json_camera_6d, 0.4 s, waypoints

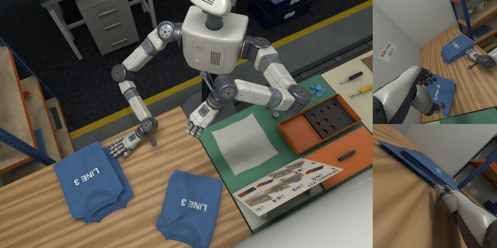R -324 153 1521, -26 54 80, -84 29 -46, 30, tips 56 104 74, 27 143 97, 4 154 101, -18 144 98, -40 123 85. L 50 2 1082, 4 43 90, 80 -55 23, 60, tips 15 -9 124, 21 -84 126, 4 -84 125, -12 -84 122, -27 -87 110. Base. Camera 2201, -4 -42 -91
{"right": {"position": [-0.324, 0.153, 1.521], "rotation": [0.480, 0.791, -0.381, -0.839, 0.285, -0.464], "gripper": 0.030, "thumb": [0.056, 0.104, 0.074], "index": [0.027, 0.143, 0.097], "middle": [0.004, 0.154, 0.101], "ring": [-0.018, 0.144, 0.098], "little": [-0.040, 0.123, 0.085]}, "left": {"position": [0.050, 0.002, 1.082], "rotation": [-0.595, -0.717, 0.363, 0.803, -0.551, 0.228], "gripper": 0.060, "thumb": [0.015, -0.009, 0.124], "index": [0.021, -0.084, 0.126], "middle": [0.004, -0.084, 0.125], "ring": [-0.012, -0.084, 0.122], "little": [-0.027, -0.087, 0.110]}, "base": [0.000, 0.000, 0.000]}

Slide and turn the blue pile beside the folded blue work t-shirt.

{"right": {"position": [-0.289, 0.140, 1.541], "rotation": [0.425, 0.816, -0.391, -0.881, 0.275, -0.384], "gripper": 0.015, "thumb": [0.055, 0.104, 0.074], "index": [0.026, 0.133, 0.106], "middle": [0.004, 0.139, 0.116], "ring": [-0.018, 0.137, 0.105], "little": [-0.040, 0.123, 0.085]}, "left": {"position": [0.048, 0.004, 1.082], "rotation": [-0.596, -0.717, 0.363, 0.802, -0.552, 0.226], "gripper": 0.060, "thumb": [0.015, -0.009, 0.124], "index": [0.021, -0.084, 0.126], "middle": [0.004, -0.084, 0.125], "ring": [-0.012, -0.085, 0.122], "little": [-0.027, -0.087, 0.110]}, "base": [0.000, 0.000, 0.000]}
